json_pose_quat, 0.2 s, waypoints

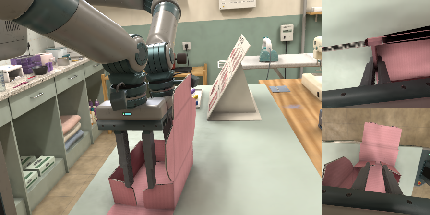R 552 -206 70, 2 0 -100, -100 1 -2, 37. L 574 14 29, 10 0 -99, -3 -100 0, 8. Base. Camera 762 -779 406, -25 92 -29, 97 24 -7
{"right": {"position": [0.552, -0.206, 0.070], "rotation": [0.010, -0.702, 0.712, -0.007], "gripper": 0.037}, "left": {"position": [0.574, 0.014, 0.029], "rotation": [0.001, -0.999, 0.014, -0.052], "gripper": 0.008}, "base": [0.000, 0.000, 0.000]}

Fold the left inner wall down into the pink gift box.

{"right": {"position": [0.549, -0.203, 0.086], "rotation": [0.003, -0.701, 0.713, 0.000], "gripper": 0.040}, "left": {"position": [0.576, 0.013, 0.028], "rotation": [0.000, -0.999, 0.011, -0.051], "gripper": 0.005}}
